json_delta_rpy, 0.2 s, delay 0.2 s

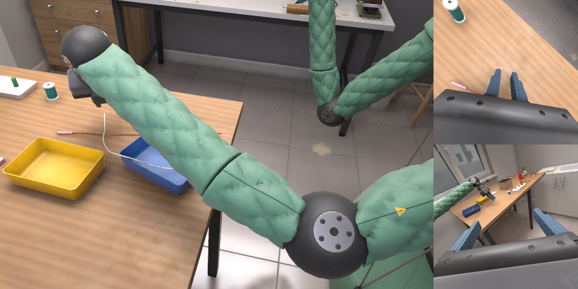R 655 -383 223, 80 57 -19, 57 -82 -4, 110. L 1028 49 53, 19 -49 -85, -93 -37 1, 21. Camera 714 687 504, 5 -75 -66, -100 -9 3

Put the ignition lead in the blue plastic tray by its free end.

{"right": {"position": {"x": -0.1, "y": -0.3, "z": 0.0}}, "left": {"position": {"x": 0.4, "y": -0.7, "z": -0.7}}}
